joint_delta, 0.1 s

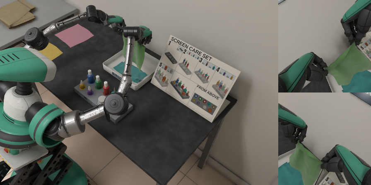R joints 134 42 -72 69 83 -75 19, 725 -223 261, 21 13 -97, 95 19 23, 0, tips 13 40 126, 21 51 126, 4 48 126, -12 47 121, -28 49 109. L joints 138 3 -83 48 80 -66 36, 741 -76 236, 20 -17 -97, -94 25 -24, 0, tips 15 -45 123, 21 -57 126, 4 -52 124, -13 -49 122, -28 -52 109. Torso joints 61. Base. Camera -159 -912 1124, 52 41 -75, 62 -78 1

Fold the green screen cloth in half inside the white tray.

Rt504521493i499487495m500495497r500500500 Lt502492496i499508497m500501500r500500500l500500500 B500500500
